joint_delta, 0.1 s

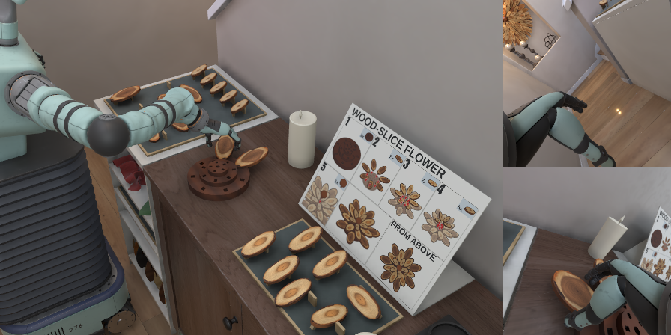R joints 48 98 -46 121 -150 68 -98, 520 -396 870, 19 19 -96, 78 -62 4, 63, tips 13 1 105, 18 77 105, 3 77 105. L joints -52 31 53 134 100 -68 -4, 179 491 809, 0 0 -100, -100 0 0, 81, tips 13 10 103, 18 -89 104, 3 -90 105. Torso joints 164. Base. Camera -77 -1558 1816, 40 67 -62, 85 -52 -1

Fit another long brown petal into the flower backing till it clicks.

R515531506502605507431501t500500500i500500500m500500500 Lt500500500 B500500500
